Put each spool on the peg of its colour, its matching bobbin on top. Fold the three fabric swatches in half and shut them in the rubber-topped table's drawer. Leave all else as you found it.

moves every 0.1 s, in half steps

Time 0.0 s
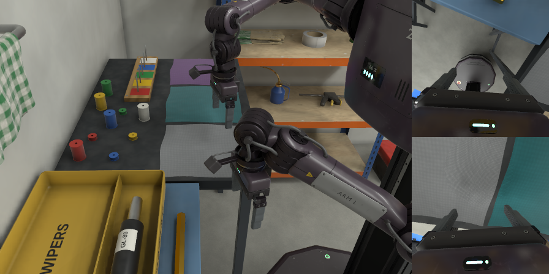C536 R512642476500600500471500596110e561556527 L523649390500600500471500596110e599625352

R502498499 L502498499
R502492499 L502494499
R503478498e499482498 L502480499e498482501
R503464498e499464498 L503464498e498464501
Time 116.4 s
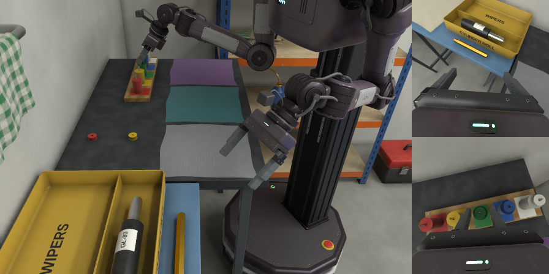C536 R436635565446584505510501599044e548615533 L516623393437571468455500589110e615610464

R496436495502498499500
R488448479502494499500
R478476462500490500500
R472488451500488500500
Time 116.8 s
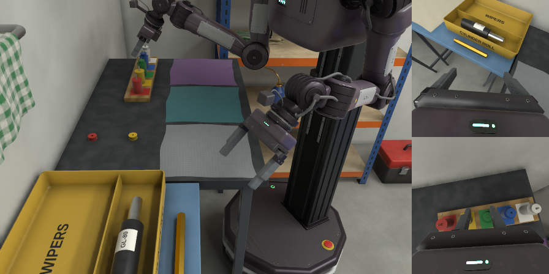C536 R432626559446584503505500600044e543615537 L516623393437571468455500589110e615610464

R474490447500488500500
R488496436500488500500
R501500423498488501500
R507502418498486501500
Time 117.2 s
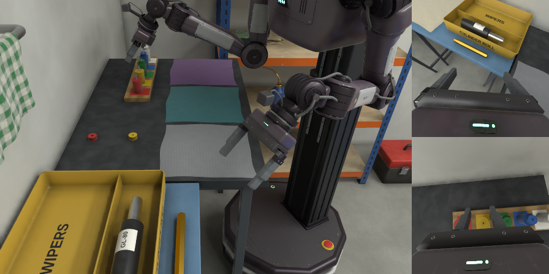C536 R429625544446584498496500600044e542615541 L515623393437571468455500589110e615610464

R508502417500486500500
R507502415500486500500
R507504418500486500500
R507504418498486501500
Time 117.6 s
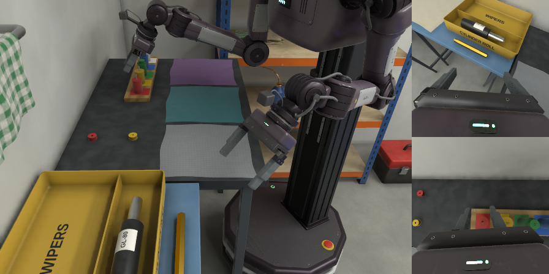C536 R431626526446584493485499599044e542616546 L515623393437571468455500589110e615610464

R507502418498486501500
R506502417500486500500
R508504417500486500500
R514510420498486501500
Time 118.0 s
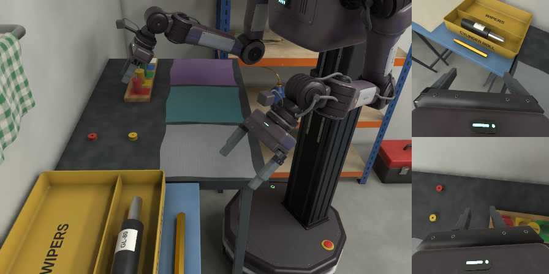C536 R432628508447584487475499597044e538615549 L515623393437571468455500589110e615610464

R518516422498488501500
R521520423500488500500
R521520423500488500500
R521520423499488498500
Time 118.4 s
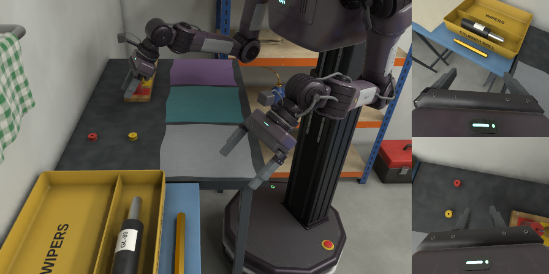C536 R437632490449584482467499594044e535615551 L516623393437571468455500589110e615610464

R520522426499488498500
R521520423498488501500
R522520421498488501503
R531524420500488500500
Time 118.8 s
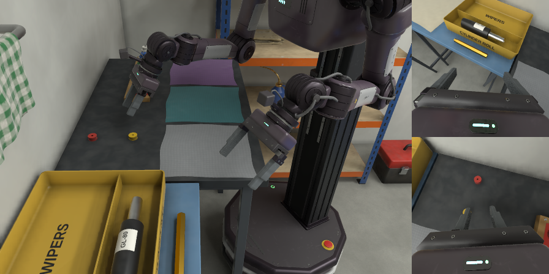C536 R441638473450584478458500591044e530614549 L516623393437571468455500589110e616610464

R536532423500488500500
R520552451500492500500
R498566478
R493552495
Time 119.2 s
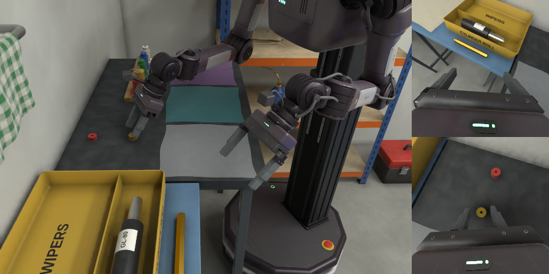C536 R444650464452584476454499589047e528614546 L516623393437571468455500589110e616610464

R498528501
R502514503
R501508502
hold
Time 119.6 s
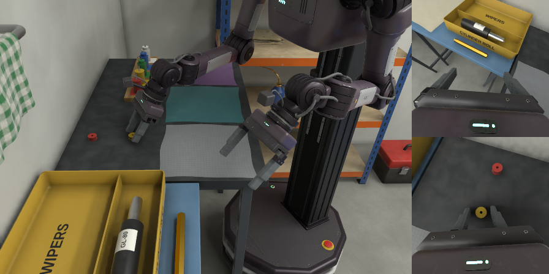C536 R444653464452584476454499589047e529614546 L516623393437571468455500589110e616610464

hold
R501498502
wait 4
R501498504
hold
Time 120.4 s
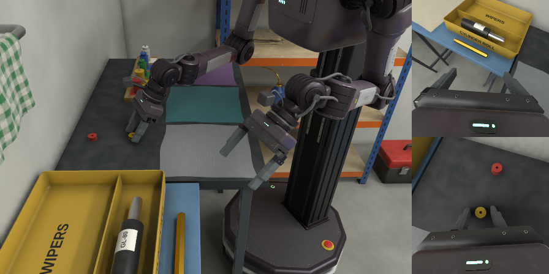C536 R443653464452584476454499589047e529614546 L516623393437571468455500589110e615610464

hold
hold
R503500500498500501497
hold
R501498502500500500500
